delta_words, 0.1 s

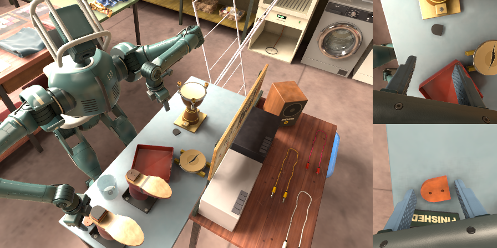R -349 1031 375, 15 99 -3, 13 1 99, 58. L -69 798 811, 19 97 15, 60 0 -80, 55. Base. Camera 1697, 3 75 66, 100 -4 0

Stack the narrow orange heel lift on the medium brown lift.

R right 0 close 32 B500500500
